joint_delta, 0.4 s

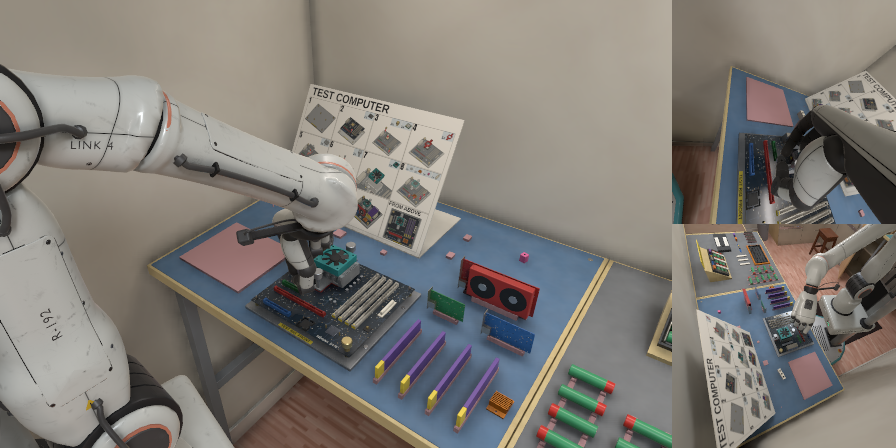R joints -8 -9 136 36 53 -111, 422 186 77, 2 2 -100, 33 94 2, 3, tips 24 48 155, 26 82 157, 9 64 90, -14 61 80, -31 60 72. Torso joints 406. Base. Camera 65 -424 667, 49 67 -56, 79 -61 -4

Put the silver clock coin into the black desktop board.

R585512546491539368497t501506497i501494497m500500500r500500500l501500500 B500500500
